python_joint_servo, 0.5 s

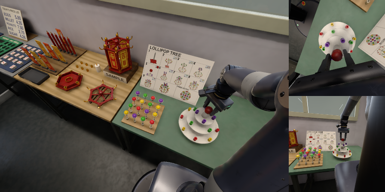R joints -6 25 98 0 57 -131, 450 44 203, -1 0 -100, 68 74 -1, 41. Torso joints 539. Base. Camera 8 185 757, 55 26 -80, 42 -91 0
arm.servo_j([-0.112, 0.442, 1.709, -0.001, 0.998, -2.287])
arm.gripper.move(0.041)
torso.move(0.539)
base.move(0.000, 0.000, 0.000)

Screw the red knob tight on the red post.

arm.servo_j([-0.116, 0.442, 1.711, -0.008, 0.994, -2.921])
arm.gripper.move(0.018)
base.move(0.000, 0.000, 0.001)
